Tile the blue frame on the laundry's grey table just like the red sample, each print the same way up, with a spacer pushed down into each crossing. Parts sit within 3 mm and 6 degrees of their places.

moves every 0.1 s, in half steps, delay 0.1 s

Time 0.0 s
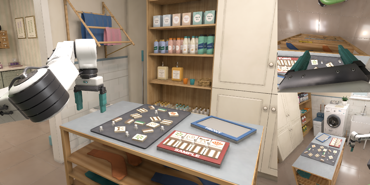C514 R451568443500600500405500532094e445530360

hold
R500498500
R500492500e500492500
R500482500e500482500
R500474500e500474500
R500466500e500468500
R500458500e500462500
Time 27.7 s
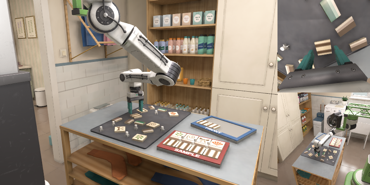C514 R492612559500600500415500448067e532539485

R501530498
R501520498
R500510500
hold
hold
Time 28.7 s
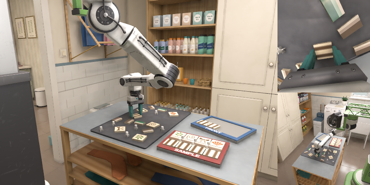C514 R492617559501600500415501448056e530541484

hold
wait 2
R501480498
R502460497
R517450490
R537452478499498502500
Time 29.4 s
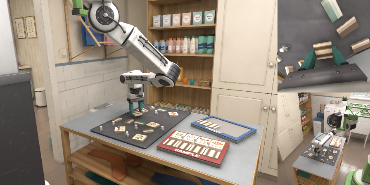C514 R494611558501600500415501448055e533539483

R570466463e544468448
R597484448500498500500e548466426
R611496439500498500500e545468414
R615500437500496500500e539468414
R618500436
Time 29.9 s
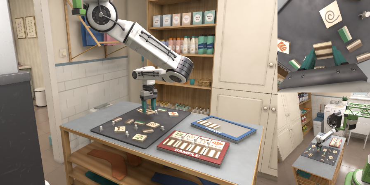C514 R518606544500600501416500446055e544531464

R618498436500498500500
R617498435498498499500
R618498436498496499500
R618500436
R618498436500498500500e513462450
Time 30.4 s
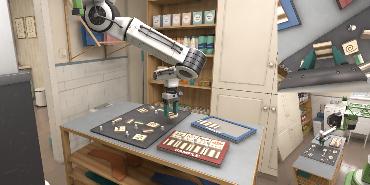C514 R549606527500600500418500443055e549522445

R615498437500498500500e512462457
R617498438500496500500
R618500436
R618498436
R613498437498498499500
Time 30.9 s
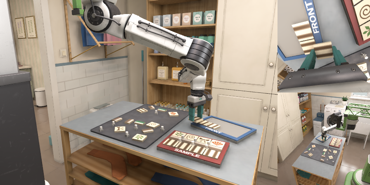C514 R580607510500600500419500442055e551515436

R609498442498496499500e507480500
R597502448e507486510
R581506456501498498500e505498514
R554516471e499506514
R530522483
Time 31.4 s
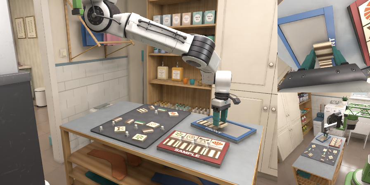C514 R603608497500600501420500440055e552513438

R513518492
hold
hold
hold
hold
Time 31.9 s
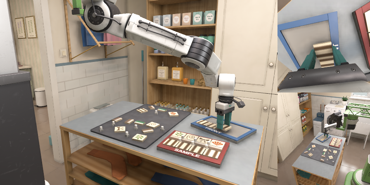C514 R605611496500600500420500440055e552514439

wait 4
R500500500
R498504499
R497508500
R499508502
R500508500
R500508500
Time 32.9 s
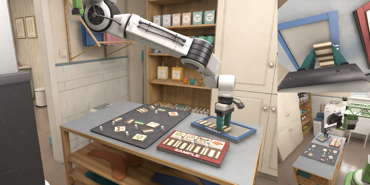C514 R605612496500600500420500440055e551515440

R498508499
R498508499
R500506497500500500510
R500502500499500502506
hold
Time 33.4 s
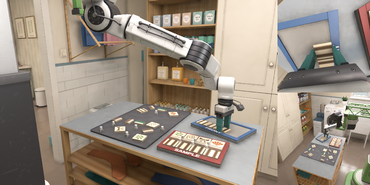C514 R605614496500600500420500440055e551516441

R500500500500500500500
hold
hold
hold
hold
hold
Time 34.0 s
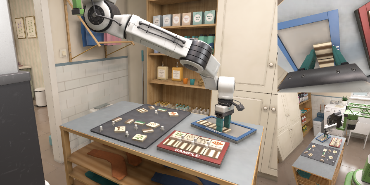C514 R605614496500600500420500440059e551516441

hold
hold
hold
R500486500
R496474502500498500506
R480466517500490500500
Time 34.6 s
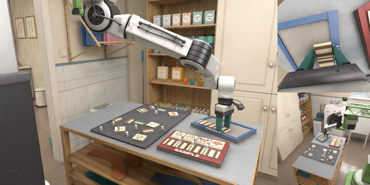C514 R605612496500600500420500439061e551515440

R456468535500480500500
R431478558500470500500e507482500
R411490575500462500500e508488516
R398498586500458500500e506498529
R394500588500458500500e504504541
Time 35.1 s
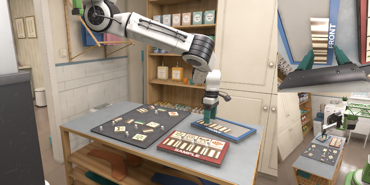C514 R586607512500600500441500419067e553512441

R394500588499458502500e503506552
R393500589499456502500e503504560
R393500589502456501500
R395498589502456501500
R395500589500456500500
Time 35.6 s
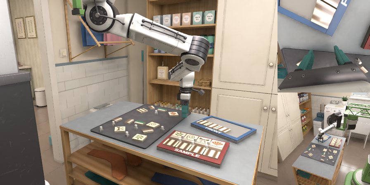C514 R558607536500600500477500403067e553513457

R395500589500458500500e488504589
R393500589500458500500e483500595
R394498588500458500500
R394498588500456500500
R395498589502456501500
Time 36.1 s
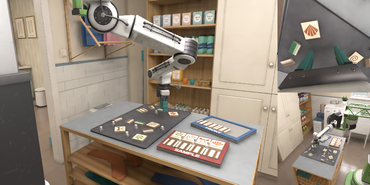C514 R530607560500600499516499401067e548515483

R397500587502458501500e454500601
R400500583500460500500
R412502574500464500500
R426506562502470501500
R448516543502480501500
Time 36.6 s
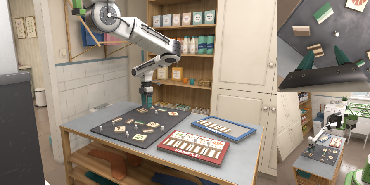C514 R506608581500600499549500413067e535516507

R468522526500488500500
R487518510
hold
hold
R500498500
hold
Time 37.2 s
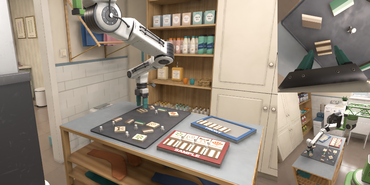C514 R502611584500600499554500416067e530518511

hold
hold
R500516500
R500530500503502500500
R500530500
R502518501e495504504
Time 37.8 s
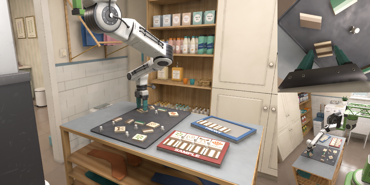C514 R502616585500600500553500415067e529521511

R500510500
R500502500
hold
R500498500500500500483
hold
hold
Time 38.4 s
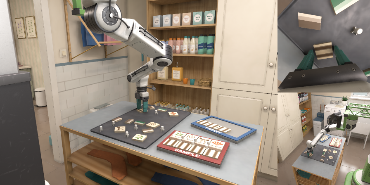C514 R502617585500600501553500415067e528520511

hold
hold
hold
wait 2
R498480499
R502460497500502500500
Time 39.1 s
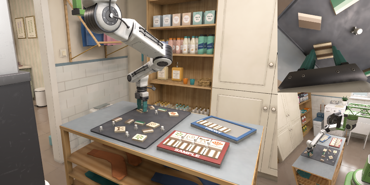C514 R502617584500600500553500415055e529520511

R518450486500508500500
R537452468500518500500
R565468444499526502500
R588484423499534502500e561488416
R600496410499538502500e559492402
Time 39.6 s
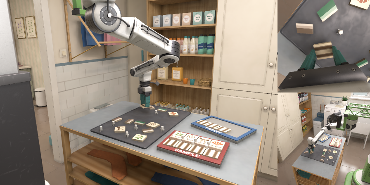C514 R512606576500600501540501408055e541515498

R603500407500538500500e553494397
R604500408500538500500
R604500408498538499500
R604498408498540499500
R604500408500540500500e521490406
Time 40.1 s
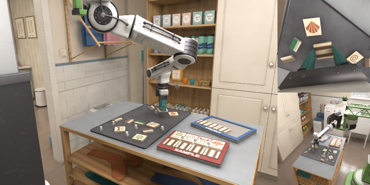C514 R539606551500600500505500400055e552514470

R604500408500538500500
R604500408500538500500
R603498410500538500500
R604498408498540499500e503488430
R604500408498540499500e500488440
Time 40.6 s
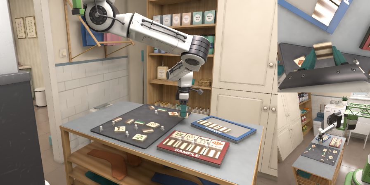C514 R567606526500600501469501405055e553512447

R604500408500538500500e497492445
R604498408500538500500e496494455
R604498408500538500500e496494462
R602498411500538500500e496498475
R598498413498536499500e496500485
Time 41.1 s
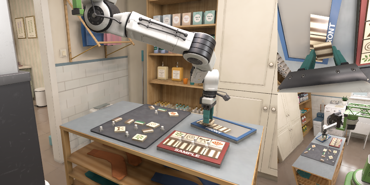C514 R594606502500600500438500422055e552510436

R587502425498532499500e498504499
R574506435498528499500e498506506
R552514454500520500500e498514513
R532520471500510500500e498514516
R511518488
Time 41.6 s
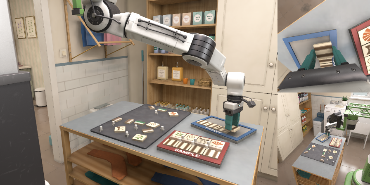C514 R613609485500600500421500439055e552513438

R504506498
R500498500500500497500
R501498498
hold
hold
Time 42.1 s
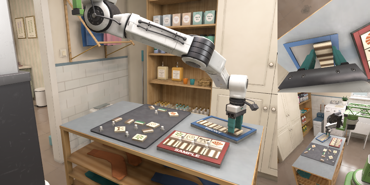C514 R614610484501600500420501440055e552513438

hold
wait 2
R499500502
R499504502
R499508502502500501500
R499508502
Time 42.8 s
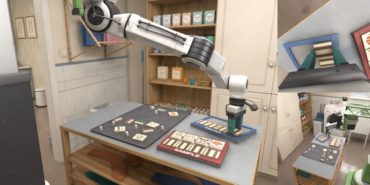C514 R614611484500600500420500440055e551514438

R500508500
R500508500
R500508500
R500508497
R500506497499500502510
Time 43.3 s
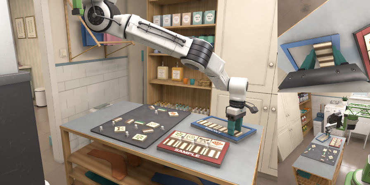C514 R614614484500600501420500440055e551515440

R500502497500500500506
R498500499500500500500
R498500499
hold
hold
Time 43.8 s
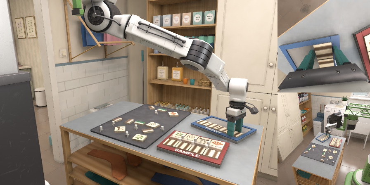C514 R614614484500600500420500440061e551516440

hold
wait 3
R500488500
R498476503500500500506
R483466520500494500500
R463468542500486500500e507476488
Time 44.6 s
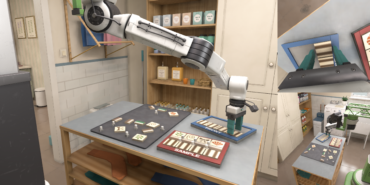C514 R612610485500600500421500438061e551513437

R443478569500478500500e507480500
R424490591500474500500e505492514
R413498605500472500500e506500532
R412498604500470500500e506502542
R411500605500468500500e504504551
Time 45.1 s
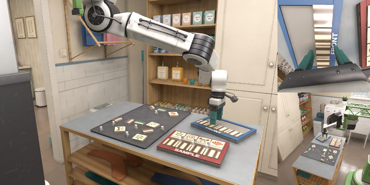C514 R593607509500600500438500422067e553511442

R411500605502470501500e504508561
R411500608502470501500e501508568
R412500607500470500500e498508576
R411500605500470500500e493508582
R411500605500470500500e488510586
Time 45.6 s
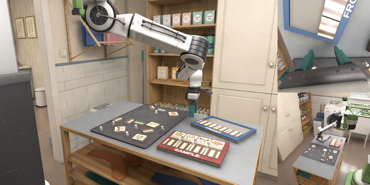C514 R570607537500600500462500408067e553513461

R411498605500470500500e483506592
R412498607500470500500e478504596
R412498607502470501500e471504601
R411500605502470501500e463506602
R411498605500470500500e453504602
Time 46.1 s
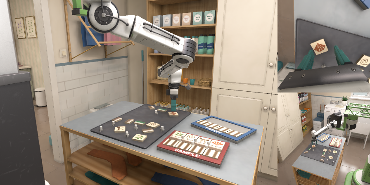C514 R547607566500600500489500401067e547514487

R412500604500470500500e443504605
R413500602500470500500e436502602
R417500600501472498500e428502599
R425500589503476500500e428502586
R439506574502480501500
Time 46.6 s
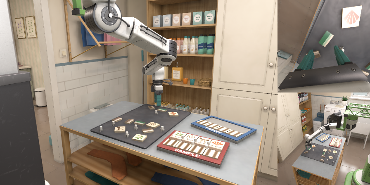C514 R525607593500600500515500401067e530515514

R459516552500486500500
R474524531501492498500
R489516514
hold
hold
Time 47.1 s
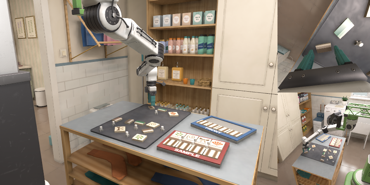C514 R519611601500600500522500402067e519517522

R501500498500500500500
hold
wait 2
R500514500
R501528498
R500528497
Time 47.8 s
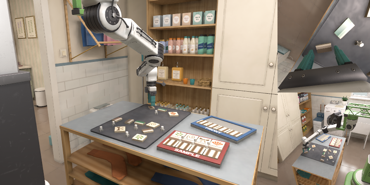C514 R519613601500600500522500402067e517519523

R501520498
R500510500
hold
hold
R500500500500500500483
hold
